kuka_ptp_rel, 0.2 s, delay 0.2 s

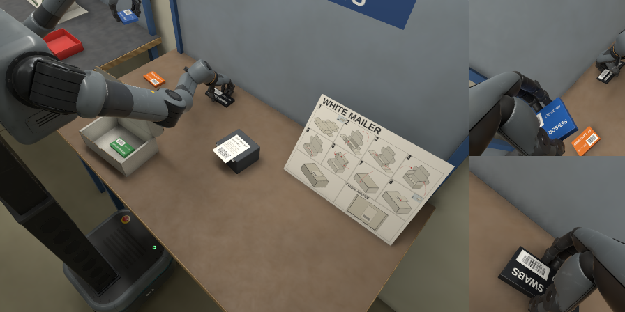R joints 47 20 -66 54 19 -43 66, 700 -82 876, 2 2 -100, 100 -2 2, 51, tips 17 9 123, 26 76 125, 6 77 125, -15 77 121. L joints 23 42 -10 132 42 -98 28, 525 204 1206, 1 0 -100, -96 27 -1, 53, tips 17 -11 123, 27 -81 125, 6 -81 124, -16 -81 121. Torso joints 816. Base. Camera -76 -866 1811, 47 42 -78, 67 -75 0

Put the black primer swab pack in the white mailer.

R: PTP_REL {A1 -0.32, A2 1.51, A3 0.67, A4 3.26, A5 -0.07, A6 -1.86, A7 -0.11}
R: GRIP(35.8)
R: SET_thumb({thumb_x -0.9, thumb_y 0.4, thumb_z 0.8})
L: PTP_REL {A1 -0.13, A2 0.03, A3 0.11, A4 0.30, A5 0.00, A6 -0.11, A7 0.08}
L: GRIP(38.8)
